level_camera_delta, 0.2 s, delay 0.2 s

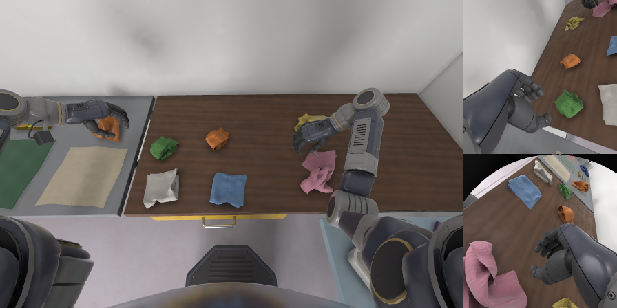R 271 571 380, 0 100 0, -100 0 0, 24, tips 15 27 124, 21 66 125, 4 66 125, -12 67 122, -28 69 110. L -364 470 392, 19 97 15, -75 24 -61, 36, tips 15 -21 124, 21 -72 125, 4 -72 125, -12 -72 122, -28 -74 109. Base. Head 0 57. Camera 1470, 0 84 54, 100 0 0

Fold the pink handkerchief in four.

R517514498t501500500i500499500m500500500r500500500l500500500 L500500500500500500499t500500500i501501499m500501499r500500500l500500500 B500500500
